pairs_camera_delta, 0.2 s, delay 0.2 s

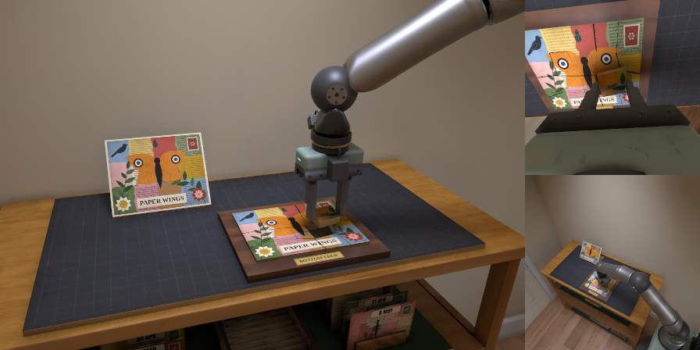R 117 65 815, -1 92 40, 95 -11 28, 48. Base. Camera 449, 1 -92 -40

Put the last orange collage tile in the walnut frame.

position x=-7 y=+10 z=-11 rotation rx=-0.2 ry=+1.5 rz=+1.3 grip=-3
